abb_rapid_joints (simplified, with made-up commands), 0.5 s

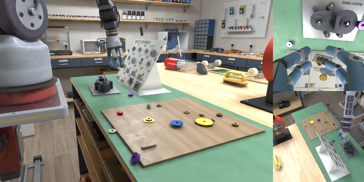R joints -49 37 104 -10 34 -35, 614 420 141, 13 1 -99, -2 100 0, 30, tips 18 -23 146, 18 23 147, -18 23 146, -18 -23 146. Torso joints 520. Base. Camera 288 -566 289, 39 88 -27, 91 -41 0
MoveAbsJ [-49.1,36.8,104.1,-9.7,34.2,-34.5], v10, fine, tool0;
g_MoveTo 29.9;
Set_thumb [18.3,-23.1,146.3];
Set_index [18.4,22.8,146.8];
Set_middle [-18.4,22.9,146.5];
Set_ring [-18.4,-23.2,146.3];
Set_torso [519.9];
Set_base [0.0,0.0,0.0];

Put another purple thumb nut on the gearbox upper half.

MoveAbsJ [-43.9,35.4,106.5,-12.1,39.9,16.1], v150, fine, tool0;
Set_thumb [18.3,-23.2,146.3];
Set_index [18.4,22.6,146.6];
Set_middle [-18.4,22.9,146.4];
Set_ring [-18.4,-23.3,146.2];
